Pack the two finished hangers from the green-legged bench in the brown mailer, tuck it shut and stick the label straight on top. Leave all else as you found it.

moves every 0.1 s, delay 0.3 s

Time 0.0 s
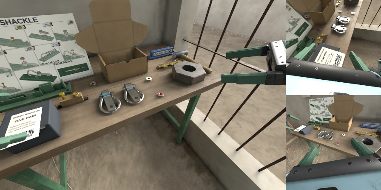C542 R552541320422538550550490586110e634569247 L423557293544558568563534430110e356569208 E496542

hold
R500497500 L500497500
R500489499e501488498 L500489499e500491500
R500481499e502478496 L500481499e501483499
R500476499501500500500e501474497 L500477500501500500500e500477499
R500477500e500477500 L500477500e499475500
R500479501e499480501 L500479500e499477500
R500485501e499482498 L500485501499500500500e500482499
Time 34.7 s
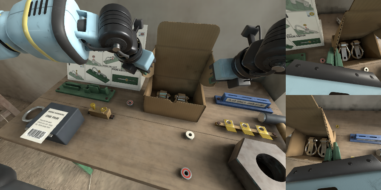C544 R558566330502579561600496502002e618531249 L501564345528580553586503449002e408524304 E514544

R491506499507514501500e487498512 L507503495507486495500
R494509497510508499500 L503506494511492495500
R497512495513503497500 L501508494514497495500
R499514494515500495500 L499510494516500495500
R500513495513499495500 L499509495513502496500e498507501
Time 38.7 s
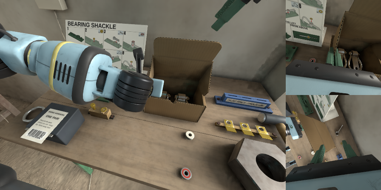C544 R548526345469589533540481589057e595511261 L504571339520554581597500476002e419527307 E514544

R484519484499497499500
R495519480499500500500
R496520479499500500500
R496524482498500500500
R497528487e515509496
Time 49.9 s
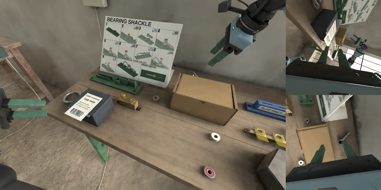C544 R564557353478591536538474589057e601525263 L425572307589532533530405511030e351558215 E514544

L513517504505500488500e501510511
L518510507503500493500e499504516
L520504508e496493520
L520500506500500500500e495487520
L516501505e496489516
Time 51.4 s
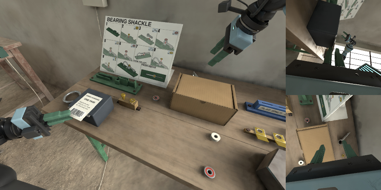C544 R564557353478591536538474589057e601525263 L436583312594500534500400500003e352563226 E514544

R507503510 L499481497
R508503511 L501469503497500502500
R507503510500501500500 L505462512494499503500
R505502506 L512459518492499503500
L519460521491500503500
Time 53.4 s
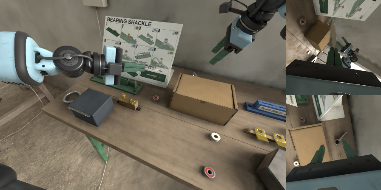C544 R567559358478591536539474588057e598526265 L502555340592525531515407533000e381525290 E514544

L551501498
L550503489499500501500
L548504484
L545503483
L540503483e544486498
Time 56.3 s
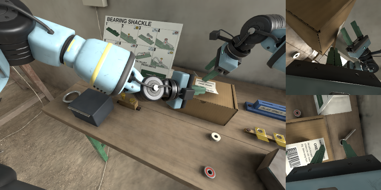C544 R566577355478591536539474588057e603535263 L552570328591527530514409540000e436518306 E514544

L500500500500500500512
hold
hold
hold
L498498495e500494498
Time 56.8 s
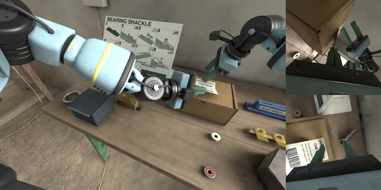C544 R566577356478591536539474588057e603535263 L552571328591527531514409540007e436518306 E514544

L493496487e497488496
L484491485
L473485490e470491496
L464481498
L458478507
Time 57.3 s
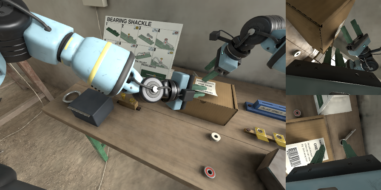C544 R566577356478591536539474588057e603535263 L551570325591527531514409540012e435515305 E514544

L456478513e446499488
R500501500 L457478514e449503486
R500499499 L464482512e460499485
R500496498 L475487508500500500500e473499488
R496495490 L487493504
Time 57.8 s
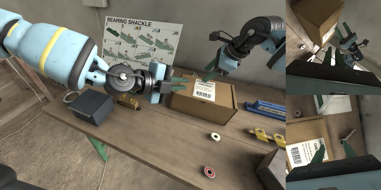C544 R566577356478591536539474588056e603535263 L531560326591527531514409540012e412511301 E514544

R490496476 L495497502
R488500473
R493506482
R497509493
R499507499
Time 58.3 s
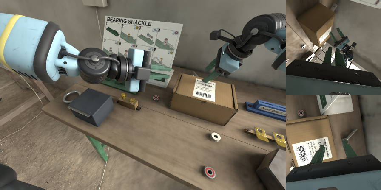C544 R564576350478591536539474588057e607534260 L519553329591527531513409540012e399511296 E514544

R499503500
R499501500
R499499500
R499496499
R495495491
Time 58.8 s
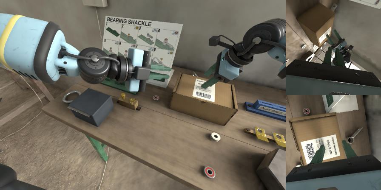C544 R562578346478591536539474588056e610535258 L519553329591527531513409540012e399511296 E514544

R490495478e510493490
R490500476e511494489
R495507485
R498510494
R499506499
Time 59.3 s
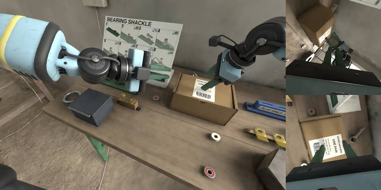C544 R559576341478591536539474588057e612533256 L519553329591527530513409540012e399511296 E514544

hold
hold
R499502500 L500500500500500500540
R499500500 L500500500500500500540
R499497500 L500500500500500500540
R499492500 L500500500500500500540
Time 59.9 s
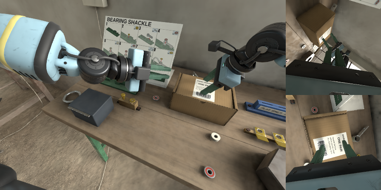C544 R558578337478591536539474588056e614533254 L519553329591527531513409540012e399511296 E514544

R500481500 L500500500500500500535
R501471499
R505462494
R511456488
R520460479
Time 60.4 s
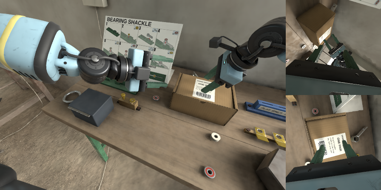C544 R558574337478591536539474588057e614531254 L519553329591527531513409540074e399511296 E514544

R526466472
R527471470e519490472
R524475473e515490475
R518482480
R512488487
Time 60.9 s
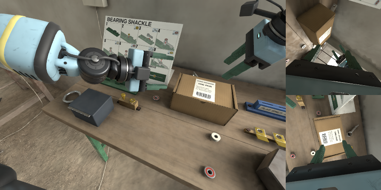C544 R566553328478591536539474588057e619524246 L519553329591527531513409540080e399511296 E514544

R506495494
hold
hold
hold
hold
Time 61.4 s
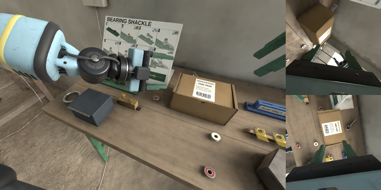C544 R574544319478591536539474588057e624521237 L519553329591527531513409540080e399511296 E514544

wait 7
R500499500
hold
hold
hold
hold
hold
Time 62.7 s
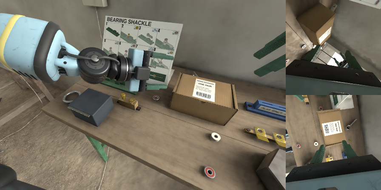C544 R574544319478591536539474588057e624521237 L519553329591527531513409540080e399511296 E514544

done
